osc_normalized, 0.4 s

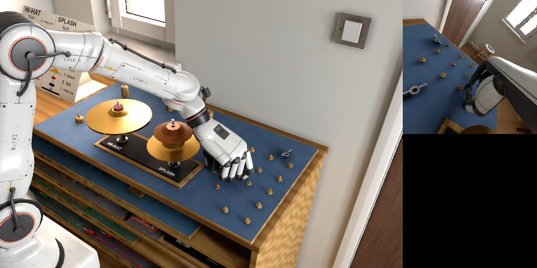R 542 -262 27, 0 -3 -100, 9 -100 3, 10, tips 25 43 155, 25 87 157, 9 62 93, -14 58 83, -30 58 75. Base. Camera -180 -644 752, 68 45 -58, 56 -83 2

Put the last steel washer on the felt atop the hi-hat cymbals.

[0.057, 0.147, 0.512, -0.004, -0.003, 0.228, 1.00, 0.000, 0.000, 0.000, 0.000, 0.000, 0.000, 0.000, 0.000, 0.013, -0.006, 0.006, 0.009, -0.003, -0.003, 0.008, 0.000, 0.000, 0.000]
